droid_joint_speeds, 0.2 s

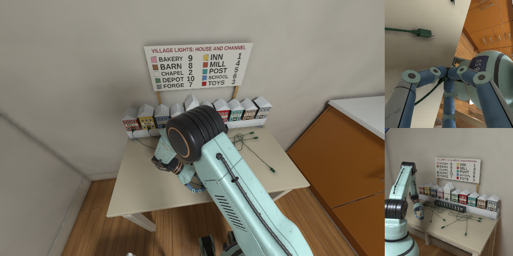R joints -34 45 102 154 -79 47, 285 108 852, -38 -72 -58, -88 8 47, 7, tips 0 -13 146, 6 4 143, -13 7 146. Torso joints 253. Base. Camera 54 199 1503, 69 -10 -71, -14 -99 0

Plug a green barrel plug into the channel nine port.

[-0.07, -0.23, 0.17, -0.22, 0.04, 0.05, 1.00, 0.000, 0.008, -0.005, -0.009, -0.007, -0.005, 0.010, -0.007, -0.005, 0.000, 0.000, 0.000, 0.00]
